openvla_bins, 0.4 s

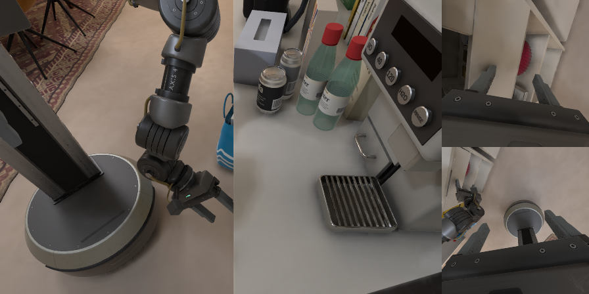R -274 19 231, 2 62 78, -73 54 -41, 110. L 3 166 594, 67 66 34, -70 41 58, 73. Camera 617, -2 -62 -78

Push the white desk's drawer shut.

128 128 128 128 128 128 255 132 128 128 128 128 128 175
